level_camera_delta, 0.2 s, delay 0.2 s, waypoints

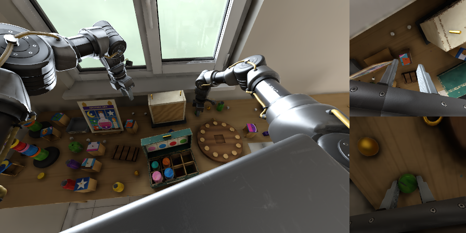R 161 714 547, 0 100 0, -8 0 -100, 38. L -241 464 464, 0 100 0, 82 0 -57, 42. Base. Head -20 54. Camera 726, 0 81 58, 100 0 0

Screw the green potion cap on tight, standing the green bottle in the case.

R500471499500500500462 L500500500 B500500500 E501500
